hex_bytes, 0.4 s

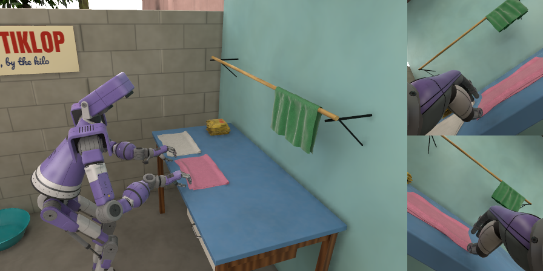R -74 965 1454, 69 68 25, 64 -73 23, 23, tips 15 28 124, 21 66 126, 4 66 125, -13 66 121. L -177 964 1743, 69 68 25, -64 73 -22, 23, tips 15 -28 124, 21 -66 125, 4 -66 125, -13 -66 121. Base. Camera 1804, 1 42 91, 100 -3 0

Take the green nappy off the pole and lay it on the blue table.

8048D968978B8257DCB4C7FE7E480080081C80080081C80080081C8007FE72967E85383182CB4580581C8008007E48008007E58007FF7D4801800800800
